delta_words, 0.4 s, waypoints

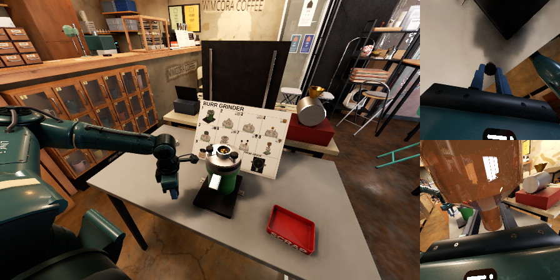R 515 256 226, -60 -1 80, 80 0 60, 42. L -130 470 342, 0 100 0, 18 0 -98, 24. Base. Head 29 35. Camera 531, 0 57 82, 100 0 0

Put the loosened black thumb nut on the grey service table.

R right 0 tipaway 0 close 10 L down 23 tipaway 0 close 9 E500500
